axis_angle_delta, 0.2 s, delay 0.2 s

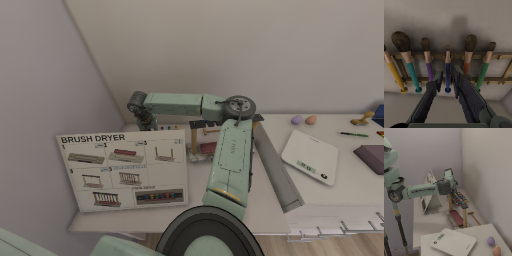R 628 358 45, 21 9 -97, -39 92 0, 22. Base. Camera 234 23 563, 68 20 -71, 28 -96 0

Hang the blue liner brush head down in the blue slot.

position: 0.1 0.0 -1.5
base: 0.0 0.0 0.0
